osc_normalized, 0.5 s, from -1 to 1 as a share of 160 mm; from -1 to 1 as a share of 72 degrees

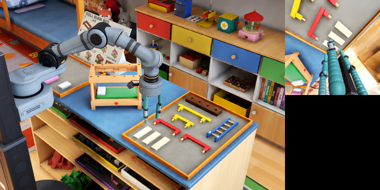R 408 -434 114, 0 2 -100, -20 -98 -2, 56. Base. Camera -576 -1314 1106, 61 57 -55, 69 -73 1

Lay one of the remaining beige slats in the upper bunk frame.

[-0.075, -0.491, -0.321, -0.003, 0.004, 0.133, 0.13, 0.000, 0.000, 0.000]
